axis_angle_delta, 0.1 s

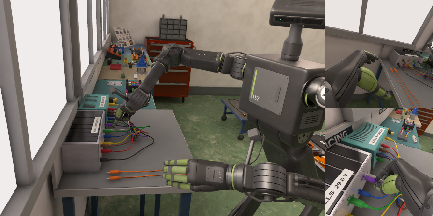R 570 -401 81, 43 -15 -89, -31 -95 1, 0, tips 15 38 124, 16 55 126, 7 44 73, -10 40 64, -21 39 58. L 526 162 191, -2 -85 -53, -96 17 -23, 96, tips 15 12 123, 21 -106 124, 4 -106 125, -13 -107 122, -28 -104 102. Base. Camera 872 685 602, -42 -83 -36, -90 42 6

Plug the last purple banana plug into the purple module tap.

right position: 0.1 0.0 0.0; thumb: 0.1 1.5 -0.5; index: 0.3 -1.6 -0.6; middle: 0.0 0.0 -0.3; ring: 0.0 0.0 -0.3; little: 0.1 0.0 -0.2
left position: 0.0 0.0 0.0; rotation: 1.00 0.04 -0.09 0.1
base: 0.0 0.0 0.0
